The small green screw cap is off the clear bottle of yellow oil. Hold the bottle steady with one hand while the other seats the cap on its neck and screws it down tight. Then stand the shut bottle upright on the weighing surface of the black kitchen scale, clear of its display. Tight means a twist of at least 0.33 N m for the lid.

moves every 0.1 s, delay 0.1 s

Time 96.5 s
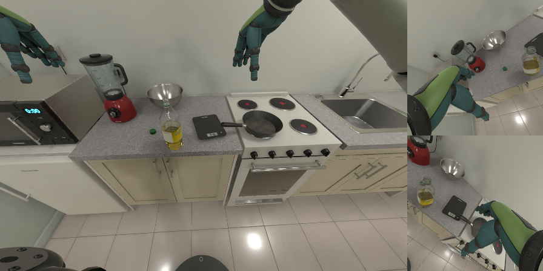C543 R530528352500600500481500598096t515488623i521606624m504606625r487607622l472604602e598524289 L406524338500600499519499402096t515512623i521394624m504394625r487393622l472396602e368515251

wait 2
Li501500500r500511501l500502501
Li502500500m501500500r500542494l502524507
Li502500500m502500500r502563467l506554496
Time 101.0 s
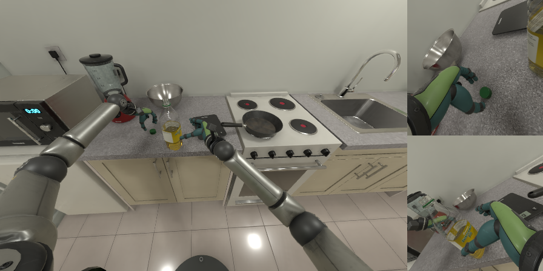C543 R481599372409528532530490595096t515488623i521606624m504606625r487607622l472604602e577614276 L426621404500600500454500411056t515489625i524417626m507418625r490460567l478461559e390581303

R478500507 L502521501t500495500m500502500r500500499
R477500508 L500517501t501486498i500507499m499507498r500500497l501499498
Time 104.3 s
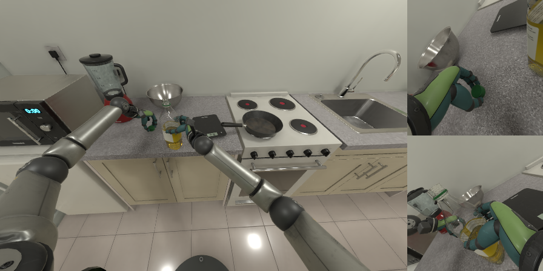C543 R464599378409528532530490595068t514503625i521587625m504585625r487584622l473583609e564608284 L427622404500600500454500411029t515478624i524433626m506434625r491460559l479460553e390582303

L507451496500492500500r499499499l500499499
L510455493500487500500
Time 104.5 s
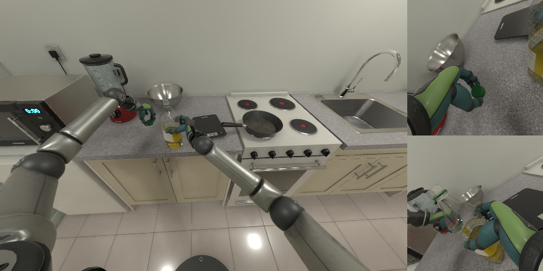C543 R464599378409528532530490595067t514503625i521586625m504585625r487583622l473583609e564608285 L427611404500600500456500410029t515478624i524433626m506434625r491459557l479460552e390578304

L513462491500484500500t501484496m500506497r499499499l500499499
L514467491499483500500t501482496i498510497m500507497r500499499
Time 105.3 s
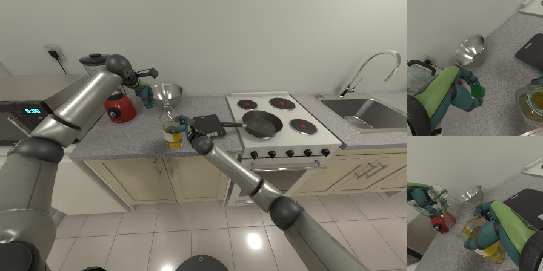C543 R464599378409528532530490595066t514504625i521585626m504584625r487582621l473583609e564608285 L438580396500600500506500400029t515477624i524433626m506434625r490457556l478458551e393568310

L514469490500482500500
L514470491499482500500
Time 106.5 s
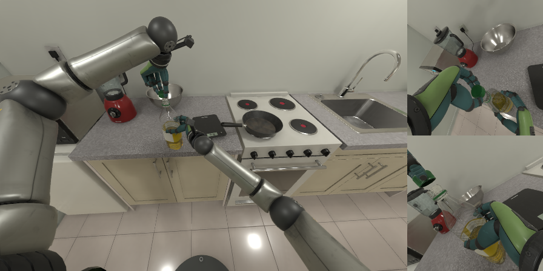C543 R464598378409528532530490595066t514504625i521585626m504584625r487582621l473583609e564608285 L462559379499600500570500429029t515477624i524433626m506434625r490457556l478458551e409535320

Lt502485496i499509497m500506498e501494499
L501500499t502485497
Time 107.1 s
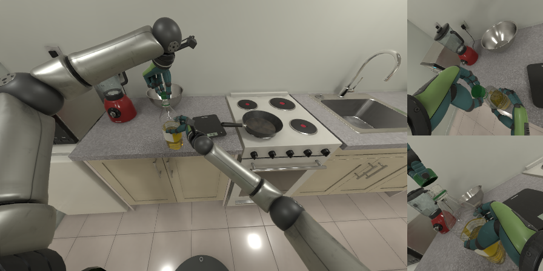C543 R464598378409528532530490595066t514504625i521585626m504584625r487582621l473583609e564608285 L464559378500600499572499431029t515478624i524433626m506434625r490457556l478458551e409533320

L498503500
L497504500e496497497
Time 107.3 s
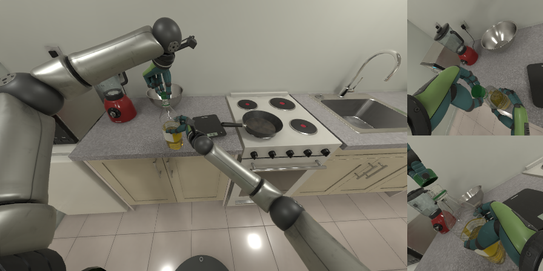C543 R464598378409528532530490595066t514504625i521585626m504584625r487582621l473583609e564608285 L463559378500600499572499431029t515478625i524433626m506434625r490457556l478458551e409533320

L497504500e496496497
L498504500e497497497
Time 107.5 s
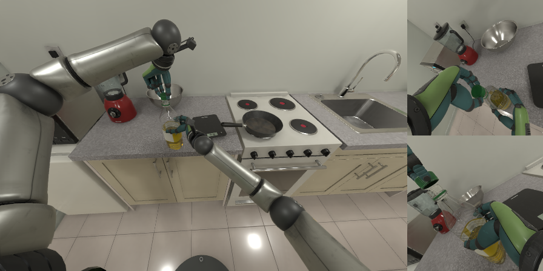C543 R464598378409528532530490595066t515504625i521585626m504584625r487582621l473583609e564608284 L463560378500600499572499431029t515478625i524433626m506434625r490457556l478458551e409532319

L499506500e498497498
L500506500e498496498
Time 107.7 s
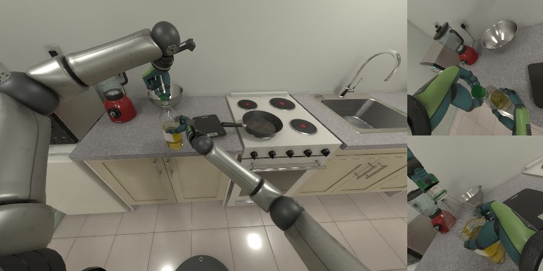C543 R464598378409528532530490595066t515504625i521585626m504584625r487582621l473583609e564608285 L462561378500600499572499431029t515478625i524433626m506434625r490457556l478458551e408532319

L500505499e499496498
L500506499t501483496e499496498
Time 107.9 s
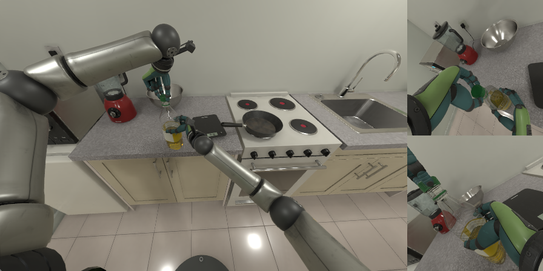C543 R464598378409528532530490595066t514503625i521585626m504584625r487582621l473583609e564608285 L462562378500600499572499431029t515478625i524433626m506434625r490457556l478458551e408531318

L500506500t501484496m500505498e499496498
L500505500e499496498
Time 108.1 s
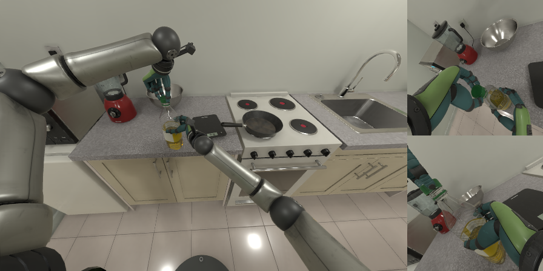C543 R464598378409528532530490595066t515503625i521585626m504584625r487581621l473583609e564608285 L462564378500600499572499431029t515478625i524433626m506434625r490457556l478458551e407530318

R500499500t503518499i499490499r501497500 L500505500e499496498
L500506500i499510497m500506498e500496499
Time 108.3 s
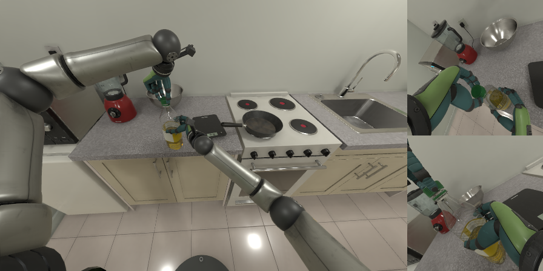C543 R464598378409528532530490595066t514503625i521585626m504584625r487581621l473583609e564608285 L462565378500600499572499431029t515478624i524433626m506434625r490457556l478458551e407529318

L500508500t502482496i499511497m500507498e500497499
R500500500 L500500500500500500500t502478495i498512497m500508498e500501500
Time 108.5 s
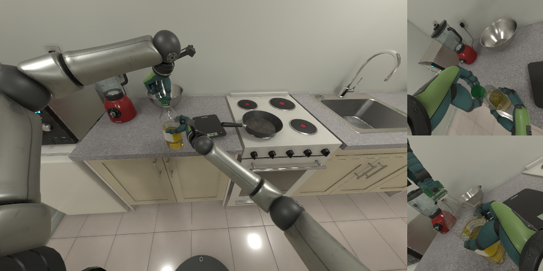C543 R464598378409528532530490595066t514503625i520585625m504584625r488582621l473583609e564608285 L462565378500600500572500431029t515478624i524434626m506434625r490457556l478458551e407528317

Li498511497
Lm500508497
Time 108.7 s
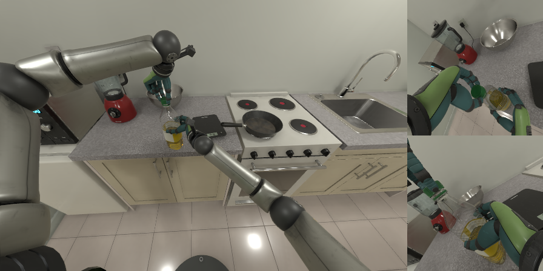C543 R464598378409528532530490595066t514503624i520585625m504584625r488582621l473583609e564608285 L462565378500600500572500431029t515478624i524434626m506434625r490457556l478458551e407527317

Lt502479495
hold
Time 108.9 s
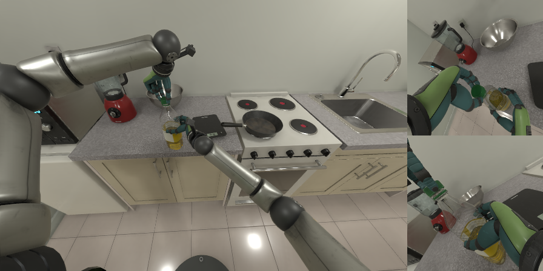C543 R464598378409528532530490595066t515503624i520585625m504584625r488581621l473583609e564608285 L462565378500600500572500431029t515477624i524433626m506434625r490457556l478458551e407528317

hold
L500501500500512500500
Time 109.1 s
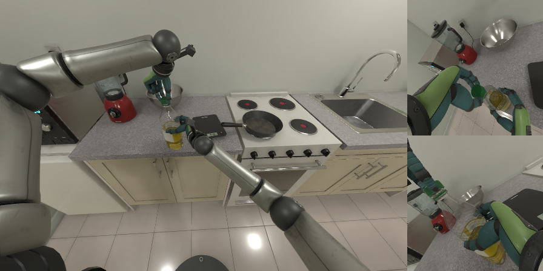C543 R464598378409528532530490595066t515503624i520585625m504584625r488581621l473583609e564608285 L462565378500600500572500431029t515477624i524433626m506434625r490457556l478458551e407528317

L500501500500526500500
L499501500500537500500
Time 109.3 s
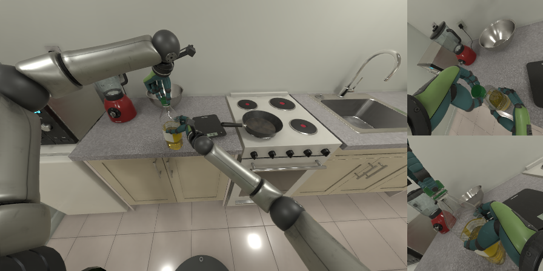C543 R464599378409528532530490595066t515503624i520585625m504584625r488581621l473583609e564608284 L462565378500600500567500426029t515477624i524433626m506434625r490457556l478458551e405528316

L500501500500545500500e468510481
L501501499501548500500e469511479
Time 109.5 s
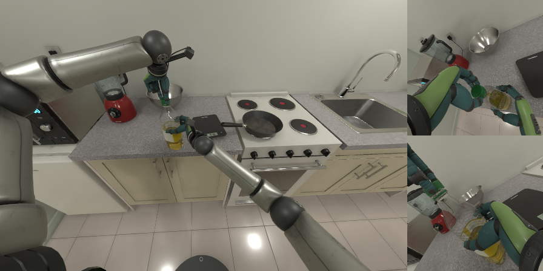C543 R464599378409528532530490595066t515503624i520585625m504584625r488581621l473583609e564608285 L463565379500600499545499411029t515477624i524433626m506434625r490457556l478458551e400530314

L501501499501549500500
L500501500501549500500
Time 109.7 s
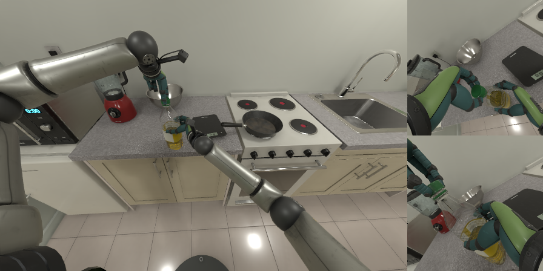C543 R464599378409528532530490595066t515503624i520585625m504584625r488581621l473583609e564608285 L463565378500600499510499401029t515477624i524433626m506434625r490457556l478458551e393532309

L500500500500549500500
L499500499500550500500
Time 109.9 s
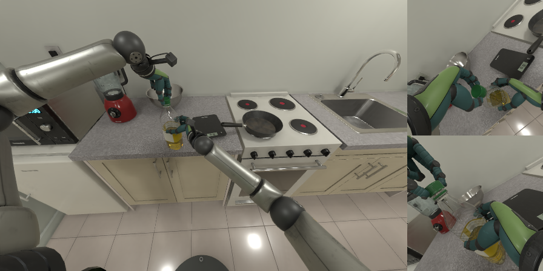C543 R464599378409528532530490595066t515503624i520585625m504584625r488581621l473583609e564608284 L463565378499600500474499403029t515477624i524433626m506434625r490457556l478458551e388536306

L499501500501549499500
L499501500501548499500e506507508
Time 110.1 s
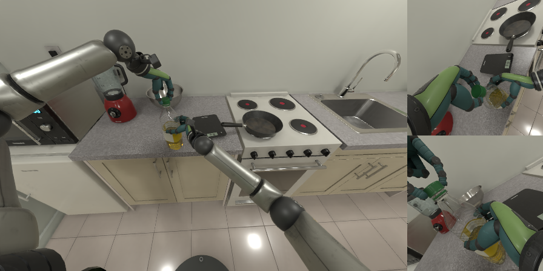C543 R464598378409528532530490595066t514503624i520585625m504584625r488581621l473583609e564608284 L463565378498600499440499420029t515477625i524433626m506434625r490457556l478458551e387539305

L500500499500548500500e515504514
L500501499500549500500e523504521
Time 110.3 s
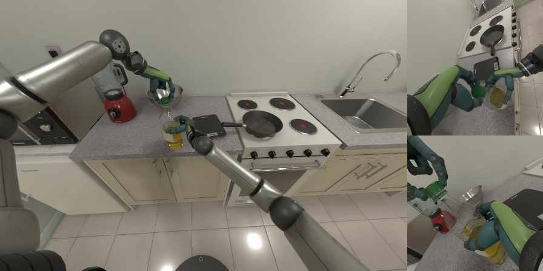C543 R464598378409528532530490595066t514503624i521585625m504584625r488581621l473583609e564608284 L463565378499600500416500446029t515477625i524433626m506434625r490457556l478458551e388541307

L500501500500547500500e528503523
L500501499500539500500
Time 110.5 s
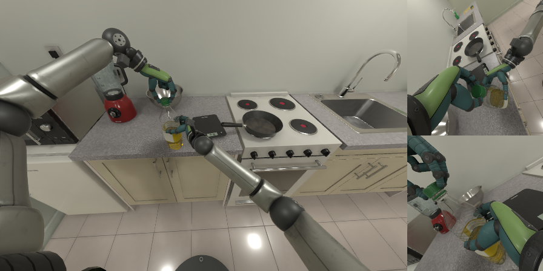C543 R464598378409528532530490595066t514503624i521585625m504584625r488581621l473583609e564608284 L463565378499600500402500480029t515477625i524433626m506434625r490457556l478458551e393542311

L500501499500529500500t502482496i499511497m500507498
R500500500 L499501500500515500500t503480495i498512496m500508497
